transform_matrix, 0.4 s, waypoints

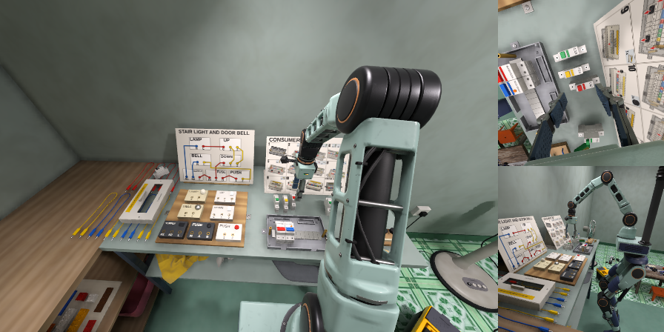R 524 -57 108, -1 0 -100, 100 -1 -1, 65. Base. Camera 6 139 696, 76 4 -65, 5 -100 0
matrix: 0.005 1.000 -0.005 0.524 1.000 -0.005 0.002 -0.057 0.002 -0.005 -1.000 0.108; gripper: 0.065
base: 0.000 0.000 0.000

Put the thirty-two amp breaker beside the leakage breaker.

matrix: 0.005 1.000 0.009 0.534 1.000 -0.005 -0.001 -0.060 -0.001 0.009 -1.000 0.102
